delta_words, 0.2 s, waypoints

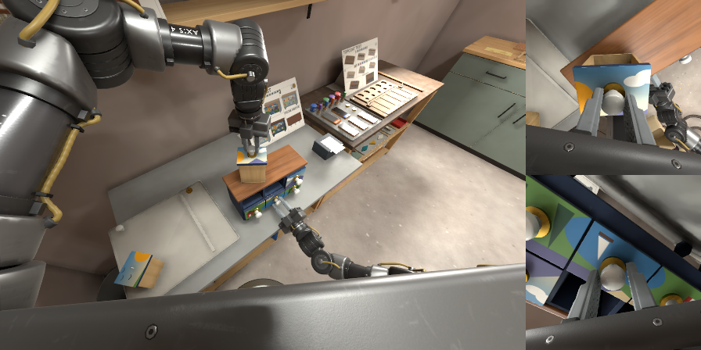R 67 705 367, -56 0 83, -57 73 -38, 33. L -36 421 418, 0 100 0, 97 0 -23, 26. Base. Camera 795, 0 81 59, 100 0 0

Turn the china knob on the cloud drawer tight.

R right 1 near 1 tipaway 0 open 8 L right 1 down 4 near 1 cw 26 close 26 B500500500
